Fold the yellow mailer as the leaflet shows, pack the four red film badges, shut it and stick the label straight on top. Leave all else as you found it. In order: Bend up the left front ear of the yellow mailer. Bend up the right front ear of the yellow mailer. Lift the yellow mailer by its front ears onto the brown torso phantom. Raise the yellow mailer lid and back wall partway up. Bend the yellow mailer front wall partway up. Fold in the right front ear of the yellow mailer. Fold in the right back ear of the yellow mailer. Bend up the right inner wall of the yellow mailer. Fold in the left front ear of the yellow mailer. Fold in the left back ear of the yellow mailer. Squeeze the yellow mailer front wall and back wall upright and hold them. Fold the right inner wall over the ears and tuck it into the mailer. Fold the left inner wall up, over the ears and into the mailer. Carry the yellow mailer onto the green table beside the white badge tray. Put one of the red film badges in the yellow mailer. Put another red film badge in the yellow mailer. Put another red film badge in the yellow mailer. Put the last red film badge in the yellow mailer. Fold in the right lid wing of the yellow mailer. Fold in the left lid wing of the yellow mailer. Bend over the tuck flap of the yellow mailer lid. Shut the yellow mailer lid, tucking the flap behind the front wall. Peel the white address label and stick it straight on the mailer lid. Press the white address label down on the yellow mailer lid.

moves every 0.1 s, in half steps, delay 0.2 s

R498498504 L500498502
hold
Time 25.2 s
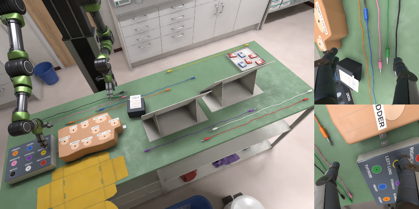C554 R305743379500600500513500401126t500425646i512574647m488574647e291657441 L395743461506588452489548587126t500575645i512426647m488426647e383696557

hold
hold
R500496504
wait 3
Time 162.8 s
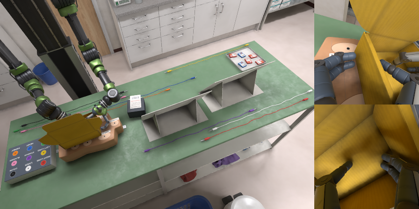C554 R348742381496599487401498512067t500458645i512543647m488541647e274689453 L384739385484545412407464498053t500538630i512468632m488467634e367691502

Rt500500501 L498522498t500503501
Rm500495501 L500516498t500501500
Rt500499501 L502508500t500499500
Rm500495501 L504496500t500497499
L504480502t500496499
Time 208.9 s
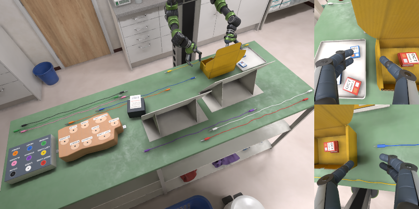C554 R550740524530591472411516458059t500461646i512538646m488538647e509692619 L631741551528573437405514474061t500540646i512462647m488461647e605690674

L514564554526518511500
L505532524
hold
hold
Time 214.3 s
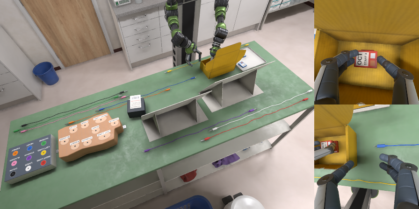C554 R550740524530591472411516458059t500461646i512538646m488538647e509692619 L597754527527586457408510462047t500533646i512473646m488464647e611692642

Lt500503500i500497500m500497500
Lt500504500i500495500m500496500
Lt500505501i500489501
Lt500504500m500500499
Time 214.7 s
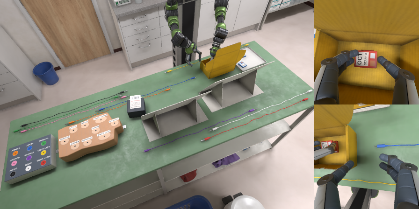C554 R550740524530591472411516458059t500461646i512538646m488538647e509692619 L597754527527586457408510462051t500535645i512472646m488462647e611692642

hold
Lm500501500
L500496502
L500488502i500499500
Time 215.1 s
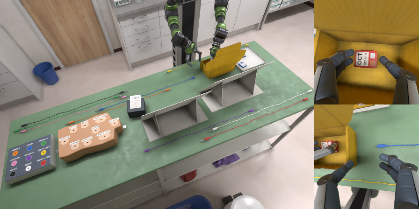C554 R550740524530591472411516458059t500461646i512538646m488538647e509692619 L597754527527586457408510462061t500540645i512462647m488461646e611692642

L500478502498500500500
L500466504488502494500
L498458508476504487500
L494448516457506475500
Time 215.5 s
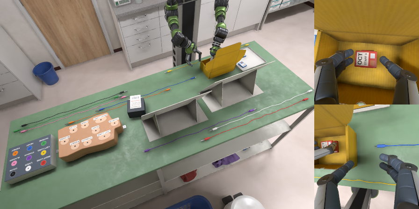C554 R550740524530591472411516458059t500461646i512538646m488538647e509692619 L597751527527586456408510462062t500540645i512462647m488461647e611692643

L493444522447508470500
L493456520457506475500
L494472512474504485500
hold
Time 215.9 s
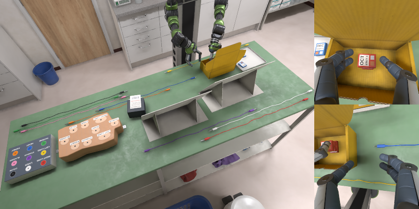C554 R550740524530591472411516458059t500461646i512538646m488538647e509692619 L597744528535573441408513463062t500540645i512462647m488461647e613692652

hold
L500500500
hold
R502444486502500494500t500495500i500505500m500505500 L504496506508498504500t500502500i500497500m500498500
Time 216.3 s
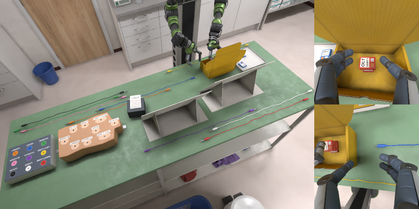C554 R550740524530591472411516458059t500461646i512538646m488538647e509692619 L596741529538563432409515462062t500540645i512462647m488461647e614692656

R505350458505498480500 L512490512520494513500
R506310430509496468500 L519486517531492521500i500498500
R506350416513496462500 L521484521539490525500
R505422410515494460500 L517484524541492527500
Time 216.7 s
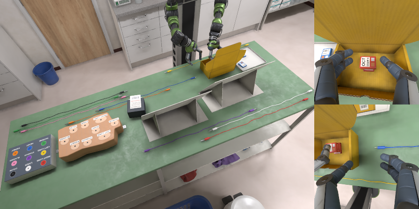C554 R550727521536590474412523458067t500457646i512541646m488542647e510692610 L597740530537569437409514462065t500541645i512459647m488459647e613692655

R505470408515496460500 L513484530541494527500
R505494410515496460500 L511484534541496529500
R507506412515496460500 L509482540541498529500
R508528422513496464500 L507484538537500525500
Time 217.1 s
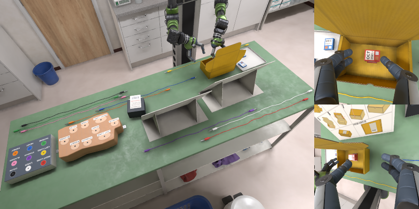C554 R552713506556581482421545458069t500456646i512542646m488542647e509690591 L600739534527586456409509460065t500542645i512459647m488459647e613692651

R506556440509498472500 L505488530527502519500
R505582458505500480500 L505492522518502513500
R503594470504500486500 L505494520514502512500
R503600474504500488500 L503494520514502510500
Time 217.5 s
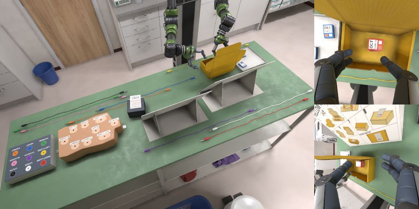C554 R553718493571570490433563461069t500456646i512542646m488542647e508686577 L600737540515595474408503462065t500542645i512459647m488459647e612692648

R501600474504500488500 L503494518514502510500
R501592476504500490500 L502496516512502510500
R502560486
R502530496502500498500
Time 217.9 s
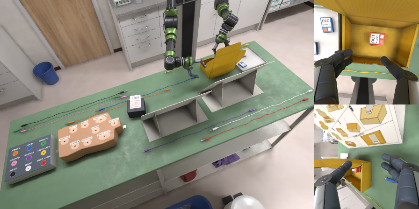C554 R554734488577564491438569462069t500456646i512542646m488542647e506680565 L600736543509598481407501463065t500542645i512459647m488459647e613692646

hold
L500498506
hold
hold
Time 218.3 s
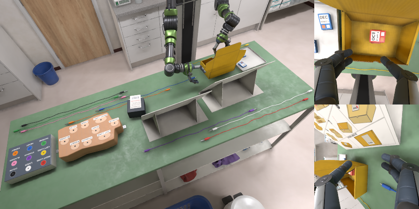C554 R554740486578562492440571463069t500456646i512542646m488542647e506678561 L601736544506598484407500463065t500542645i512459647m488459647e613692646

hold
R502502500 L500526502
R502506500 L500552502502500500500
R502508500 L500584504506500500500
